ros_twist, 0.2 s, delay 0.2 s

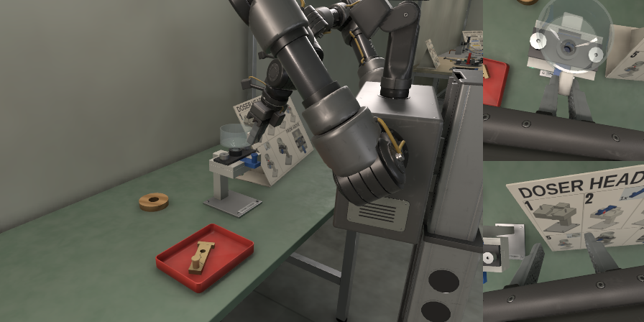R 445 -267 276, 36 0 -93, -1 -100 0, 60. L 394 -12 233, 43 -11 -90, -25 -97 0, 15. Camera 40 915 570, 36 -85 -38, -92 -39 0

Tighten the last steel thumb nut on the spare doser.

right_twist: {linear: {x: 0.000, y: 0.000, z: 0.000}, angular: {x: 0.00, y: 0.00, z: 0.00}}
right_gripper: {position: 0.060}
left_twist: {linear: {x: 0.000, y: 0.000, z: 0.000}, angular: {x: 0.00, y: 0.00, z: 0.00}}
left_gripper: {position: 0.041}
